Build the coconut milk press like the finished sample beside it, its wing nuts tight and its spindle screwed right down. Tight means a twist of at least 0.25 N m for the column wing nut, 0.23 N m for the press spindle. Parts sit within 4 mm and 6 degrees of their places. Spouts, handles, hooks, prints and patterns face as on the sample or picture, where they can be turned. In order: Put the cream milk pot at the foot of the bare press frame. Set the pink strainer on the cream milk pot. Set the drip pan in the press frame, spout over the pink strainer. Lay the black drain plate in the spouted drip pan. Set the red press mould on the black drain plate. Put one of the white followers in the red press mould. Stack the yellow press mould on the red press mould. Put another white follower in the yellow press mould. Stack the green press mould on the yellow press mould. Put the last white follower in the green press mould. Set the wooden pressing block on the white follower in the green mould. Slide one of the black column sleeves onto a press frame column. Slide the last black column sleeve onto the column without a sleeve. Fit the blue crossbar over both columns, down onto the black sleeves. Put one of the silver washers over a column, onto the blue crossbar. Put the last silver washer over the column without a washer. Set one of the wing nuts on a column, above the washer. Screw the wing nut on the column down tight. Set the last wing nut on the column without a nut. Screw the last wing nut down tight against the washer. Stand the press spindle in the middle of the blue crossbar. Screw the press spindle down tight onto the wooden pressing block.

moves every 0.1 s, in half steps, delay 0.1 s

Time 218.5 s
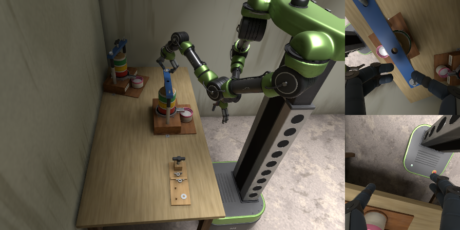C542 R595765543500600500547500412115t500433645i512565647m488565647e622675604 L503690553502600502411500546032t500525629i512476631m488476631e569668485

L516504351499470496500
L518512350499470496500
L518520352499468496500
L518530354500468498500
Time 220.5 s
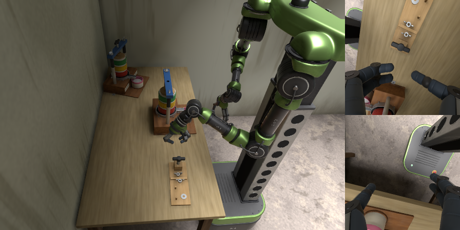C542 R595765543500600500547500412115t500433645i512565647m488565647e622675604 L520734448500600503408502461032t500525629i512476631m488475631e612705429

L530588387496464501500
L530588387496464501500
L530588387496464501500
L530588387498464500500
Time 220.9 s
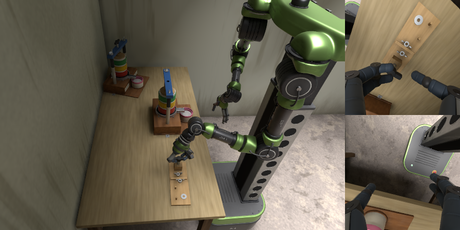C542 R595765543500600500547500412115t500433645i512565647m488565647e622675604 L524749430500600502418501443032t500525629i512476631m488475631e622705426

L530588387498464500500
L530588387498464500500
L529586391496466501500
L526572406496470501500
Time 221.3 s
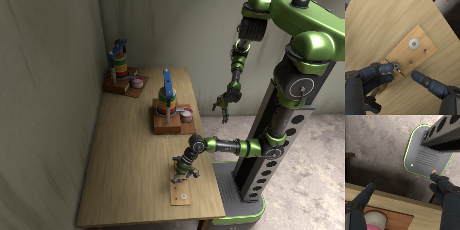C542 R595765543500600500547500412115t500433645i512565647m488565647e622675604 L529763412500600502430501428032t500525629i512476631m488475631e627704427

L521556427496478499500
L512534455498486500500
hold
hold
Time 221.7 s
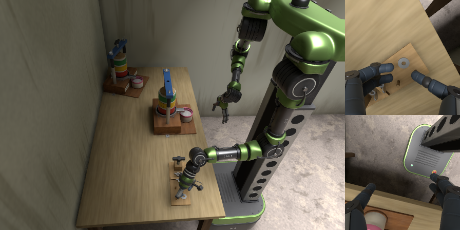C542 R595765543500600500547500412115t500433645i512565647m488565647e622675604 L532772401500600500440500420032t500525629i512476631m488475631e627704429

L502500498
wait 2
L500512500i500501500m500501500
L500526500500500498500
L500540502
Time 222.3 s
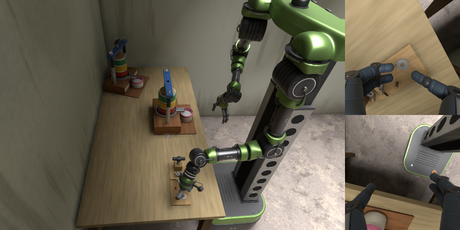C542 R595765543500600500547500412115t500433645i512565647m488565647e622675604 L532772401499600500440500420032t500525629i512476631m488476631e627704429

L500544500
L502540500
L502530500
L502518500
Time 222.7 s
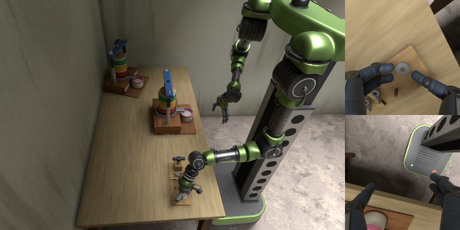C542 R595765543500600500547500412115t500433645i512565647m488565647e622675604 L532779401501600500440500420031t500525629i512477631m488476631e625705428

hold
L502504500
hold
hold
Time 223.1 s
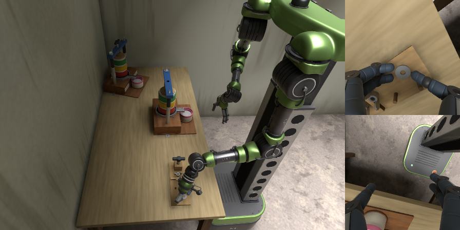C542 R595765543500600500547500412115t500433645i512565647m488565647e622675604 L532781401500600500440500420031t500525629i512477631m488476631e625705428

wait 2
Lt500495501i500505500m500505500
hold
Li500505500m500505500
Lt500495500i500505500m500505500
Lt500495500i500505500m500505500
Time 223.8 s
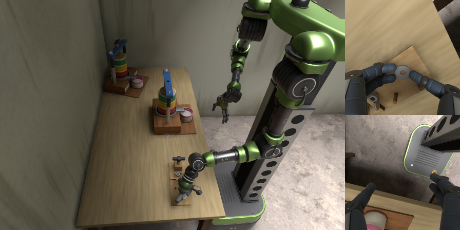C542 R595765543500600500547500412115t500433645i512565647m488565647e622675604 L532781401500600500440500420023t500521630i512481631m488481631e625705428

Lt500497500i500501500m500505500
Lt500499499i500502499m500501499
Lt500498498i500503498m500502498
Lt500496498i500504498m500503498
